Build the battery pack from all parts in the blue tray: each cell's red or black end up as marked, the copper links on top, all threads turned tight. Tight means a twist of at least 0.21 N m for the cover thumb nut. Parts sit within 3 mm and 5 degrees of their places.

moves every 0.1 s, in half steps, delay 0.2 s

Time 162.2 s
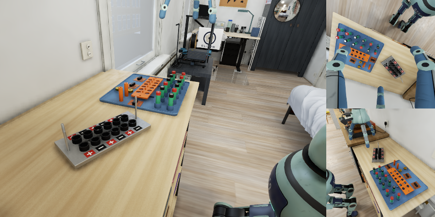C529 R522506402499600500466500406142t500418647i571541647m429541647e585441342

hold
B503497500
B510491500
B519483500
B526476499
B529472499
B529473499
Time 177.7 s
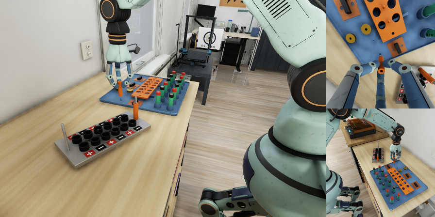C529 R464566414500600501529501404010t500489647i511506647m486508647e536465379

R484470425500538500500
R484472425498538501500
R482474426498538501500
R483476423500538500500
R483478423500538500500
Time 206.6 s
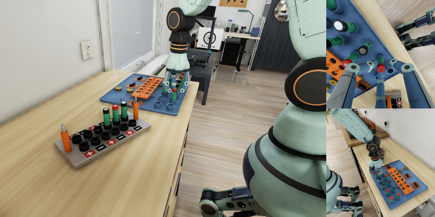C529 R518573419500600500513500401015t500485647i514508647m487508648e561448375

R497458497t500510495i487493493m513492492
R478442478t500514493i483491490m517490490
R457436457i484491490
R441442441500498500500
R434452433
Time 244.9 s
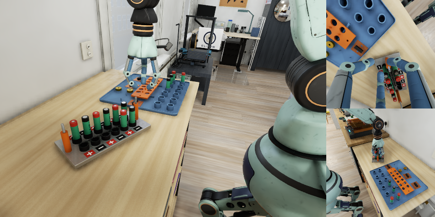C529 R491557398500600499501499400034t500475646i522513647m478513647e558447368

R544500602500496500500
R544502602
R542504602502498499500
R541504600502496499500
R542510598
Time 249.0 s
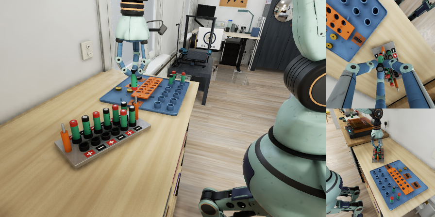C529 R481544378500600500495500400013t500484646i512507646m488507646e559446363

R468552426
R476576447498504501500
R486578471
R494566489499502503500
R499542498
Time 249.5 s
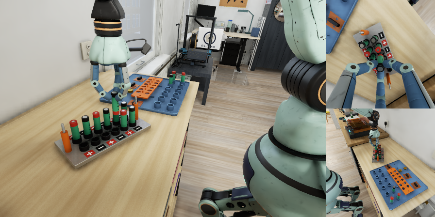C529 R472560361501600500490500400013t500484646i512507646m488507646e547452359

R500518500
R502506499
hold
R500500500
hold
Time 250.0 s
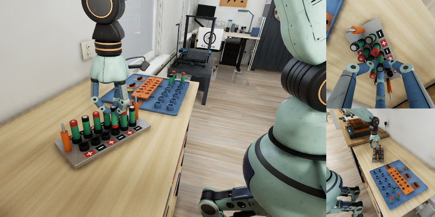C529 R472564360500600500490500401013t500484646i512507646m488507646e545453359

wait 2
R500506500
R500512500
R500516500
R500520500
R500520500
R500518500
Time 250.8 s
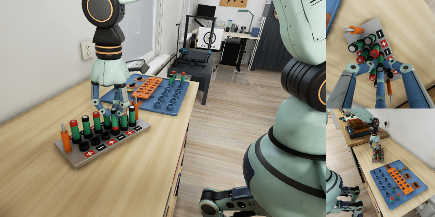C529 R472567360500600500490500401013t500484646i512507646m488507646e543454359

R500512500
hold
hold
R500500500500498500500t500506497i493495496m508495496
R500498500500496500500t500501500i499500500m501500500
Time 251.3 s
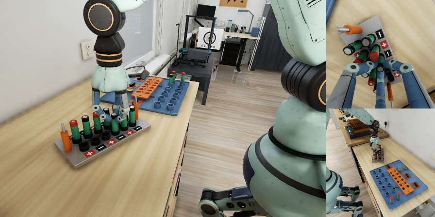C529 R472570360500600500490500401013t500485646i512507646m488507646e542455359

R500500500500494500500t500498500i502501500m498501500
R500498500t500496500i503502500m497502500
R500488500500498500500t500492500i507504500m491505500
R500476500t500492500i507504500
R501464504t500496500
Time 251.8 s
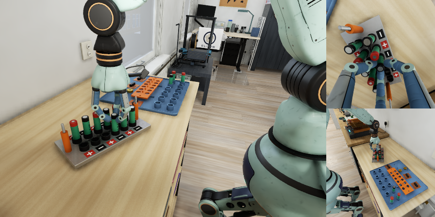C529 R472569360500600500493500400022t500479646i516509646m484509646e543455359

R505456515
R518460549
R532468580
R539480595
R540490598
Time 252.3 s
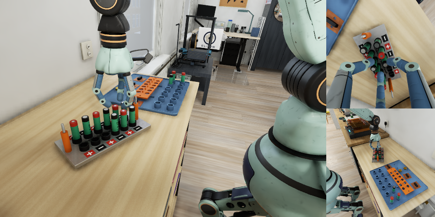C529 R476559370499600500494500400034t500475646i522512646m478513647e550450362

R541496600499502498500
R541498600
R541498600
R540498598
R540500598
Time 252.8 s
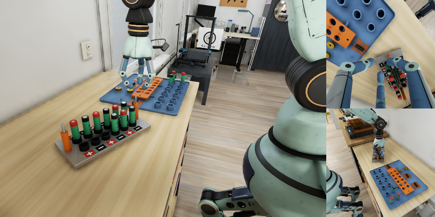C529 R488558398500600499493499400034t500475646i522512646m478513647e556449369

R540500598
R540500598502502499500
R540500598
R538500599
R539500601
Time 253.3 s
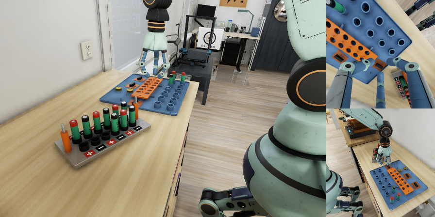C529 R499557425500600499492499400034t500475646i522512646m478513647e557450377

R540502598
R540504598
R540504598502502499500
R540506598
R541510600
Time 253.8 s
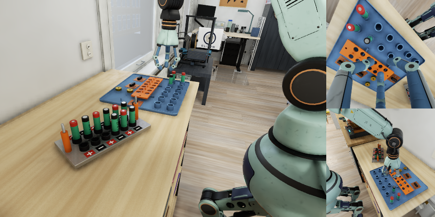C529 R512558455500600499491499400034t500475646i522512646m478513647e556455390

R537516595
R527528569
R516534541
R508528518
R502516506
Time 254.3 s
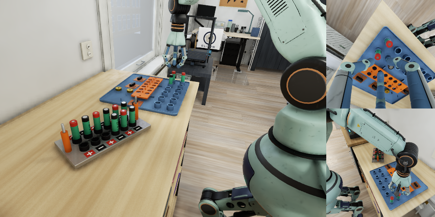C529 R520564474500600499491499400034t500475646i522512646m478513647e556464404

hold
hold
hold
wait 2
R500512500t500504501i496498501m504497500
R499522498
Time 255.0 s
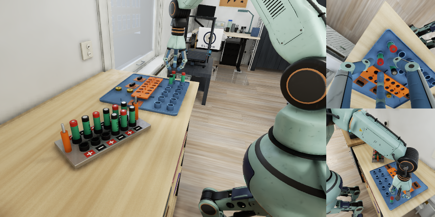C529 R520566474500600500491500400034t500475646i522512646m478513647e555465405

R499524498t500505500i496498500m505497500
R500522500t500506500i495497500m505498500
R500516500t500506500i495497500m505498500
Rt500505500i495497500m505497500
Rt500506500i494497500m505497500
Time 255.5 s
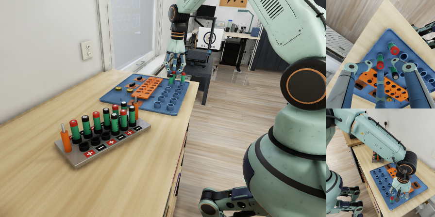C529 R520571474500600500491500400020t500482647i516509647m484509647e554467406

R500496500t500502499i497499499m502499499
R500478500t500506496i492495495m508495495
R499454498t500511494i486492491m514492491
R494424489t500513493i483490489m517490489
R489408472m516491490
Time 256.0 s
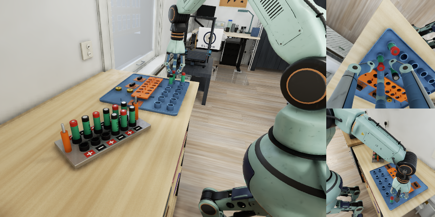C529 R520568474500600500491500400014t500486646i513507647m487508647e555465404

R475426443
R465454417
R458476402
R457488400
R457494400498498501500
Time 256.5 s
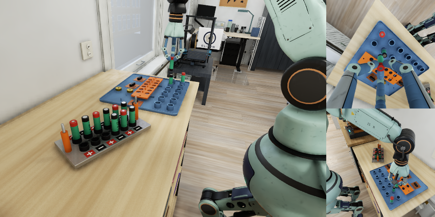C529 R513550460500600501491501400012t500486646i513507646m487507646e558455390

R456494398
R456492398
R457492400
R457494400
R456494398500498500500
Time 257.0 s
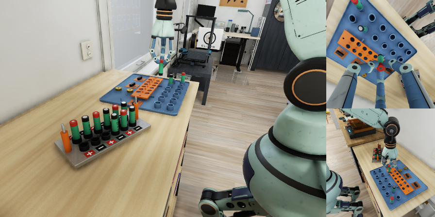C529 R500548429500600500492500400012t500486646i513507646m487507646e559449376

R455492399
R456492398
R457492400
R457494400
R455494399
